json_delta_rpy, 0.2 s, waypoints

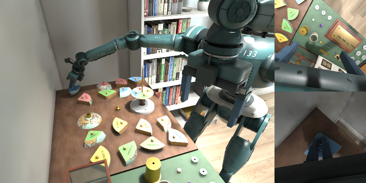R 528 -714 61, 27 -42 -87, -83 -56 1, 11. L 509 124 363, 0 0 -100, 0 100 0, 110. Base. Camera 843 272 616, -55 -64 -53, -76 65 -1

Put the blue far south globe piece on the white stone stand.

{"right": {"position": {"x": -11.4, "y": 22.1, "z": 29.2}, "rotation": {"roll": 0.0, "pitch": 0.0, "yaw": 7.4}, "grip": 0.00}, "left": {"position": {"x": -0.5, "y": 0.3, "z": 0.2}}, "base": {"forward": 0.0, "left": 0.2, "turn_left": 0.0}}
